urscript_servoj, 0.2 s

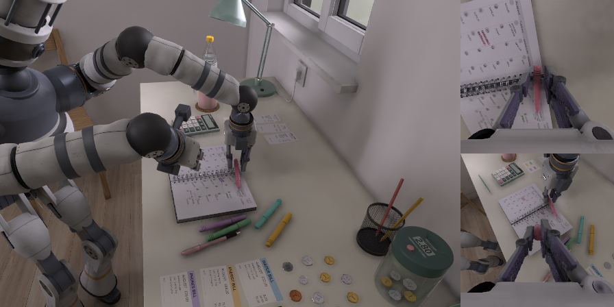R joints 130 5 89 55 139 73 -57, 483 124 191, -18 68 -71, 97 25 -2, 11. L joints 152 -12 -34 81 28 -61 -84, 480 337 45, -11 14 -98, 80 60 0, 26. Torso joints 354. Camera 847 -333 635, -41 70 -59, 85 53 4
servoj([2.2686, 0.0938, 1.5583, 0.9559, 2.4177, 1.2702, -0.9887]) # right
rq_move(231) # right
servoj([2.6497, -0.2094, -0.5988, 1.4115, 0.4939, -1.0572, -1.4577]) # left
rq_move(200) # left
set_torso([0.354])

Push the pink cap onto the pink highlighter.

rq_move(255) # right
rq_move(255) # left
